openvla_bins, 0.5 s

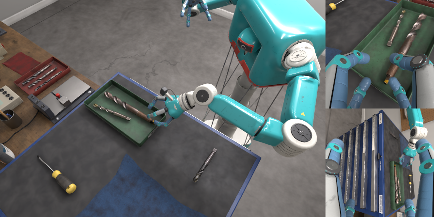R 151 -413 965, 11 99 -11, -91 5 -41, 126, tips 0 -73 123, 72 0 123, 0 72 123, -72 0 123. L -34 22 809, -82 32 48, -37 -93 -1, 45, tips 0 29 123, 29 0 123, 0 -29 123, -29 0 123. Camera 773, 0 -57 -82

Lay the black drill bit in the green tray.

128 128 128 128 128 128 255 128 128 128 128 128 128 128 128 128 128 128 128 185 167 102 138 96 66 91 128 128 128 128 128 128 128 128 128 128 128 128
